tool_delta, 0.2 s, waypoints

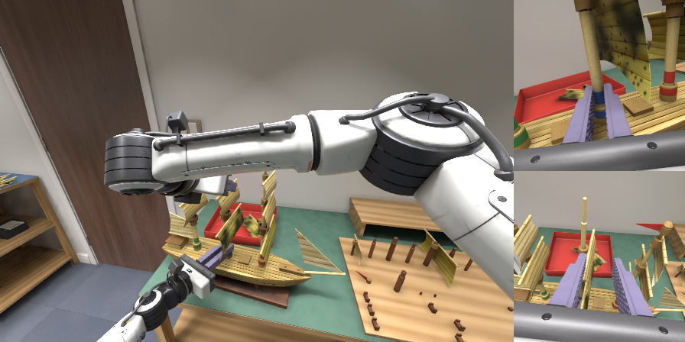R -83 225 425, 23 54 81, 96 1 -28, 39. L -98 491 492, 55 9 83, 83 0 -56, 15. Base. Camera 623, 0 40 92, 100 0 0

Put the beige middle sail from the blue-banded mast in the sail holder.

R509476529499504499500 L500500500500500500485 B500500500
